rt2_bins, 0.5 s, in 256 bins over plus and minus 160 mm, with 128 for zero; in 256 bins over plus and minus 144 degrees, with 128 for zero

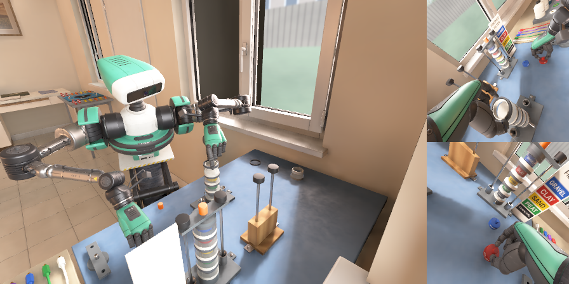R 608 -70 34, 0 0 -100, 91 41 0, 10, tips 15 29 124, 16 64 125, 6 43 75, -10 40 66, -21 39 60. L 487 205 191, 0 -2 -100, -98 20 0, 35, tips 15 -13 124, 15 -81 125, 7 -45 63, -10 -42 56, -22 -41 51. Base. Camera 1146 -37 583, -85 33 -41, 38 92 -5

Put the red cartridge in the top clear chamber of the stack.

0 128 128 127 128 128 129 253 128 131 128 128 124 128 128 128 128 128 128 128 128 128 128 128 128 122 128 128 128 202 128 128 128 128 128 128 128 128 128 128 128 128 128 128 128 128 128 128
